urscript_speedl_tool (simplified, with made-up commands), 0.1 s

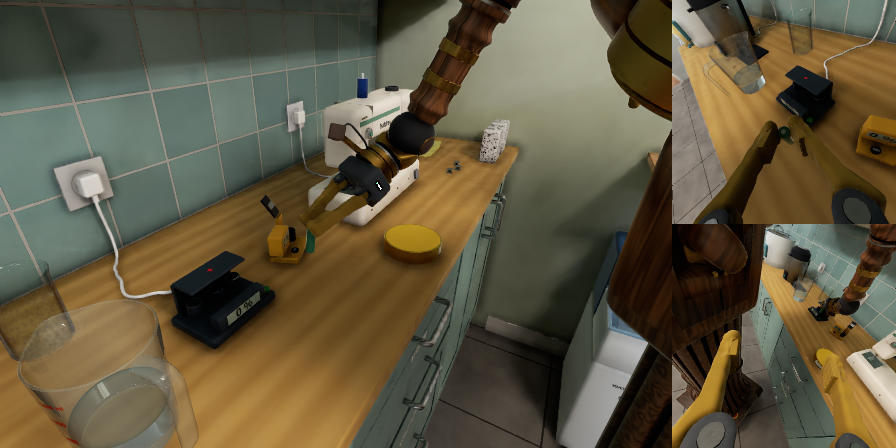R 500 106 552, -80 38 -46, -51 -3 86, 100. L -37 266 498, -74 53 -40, -46 4 89, 12. Camera 416, -1 48 88, 100 1 0

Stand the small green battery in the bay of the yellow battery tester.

right: speedl(in_tool([0.000, 0.000, 0.000, 0.00, 0.00, 0.00]), a=5)
right: rq_move(0)
left: speedl(in_tool([0.008, 0.131, -0.028, -0.57, 0.01, 0.44]), a=5)
left: rq_move(255)
